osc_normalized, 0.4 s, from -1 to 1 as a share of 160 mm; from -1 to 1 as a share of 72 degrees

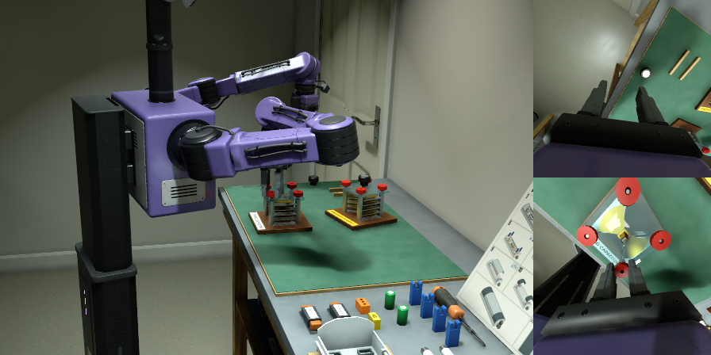R 313 -95 118, 0 0 -100, 70 -71 0, 24. L 613 273 177, 0 0 -100, 3 -100 0, 52. Base. Camera -423 -1548 673, 42 85 -30, 90 -44 2

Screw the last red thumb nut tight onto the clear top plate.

[0.000, 0.000, 0.000, 0.000, -0.002, -0.694, 0.73, 0.000, 0.000, 0.000, 0.000, 0.000, 0.000, -0.11, 0.000, 0.000, 0.000]
